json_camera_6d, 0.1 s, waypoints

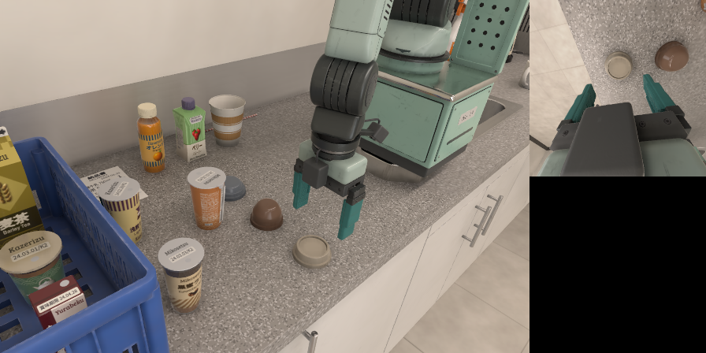R 95 62 637, -5 83 56, -66 -44 60, 88. Camera 492, 5 -83 -56
{"arm": {"position": [0.095, 0.062, 0.637], "rotation": [-0.746, 0.344, -0.570, -0.664, -0.442, 0.603], "gripper": 0.088}}

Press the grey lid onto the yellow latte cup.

{"arm": {"position": [0.085, 0.094, 0.658], "rotation": [-0.746, 0.340, -0.573, -0.664, -0.442, 0.603], "gripper": 0.088}}
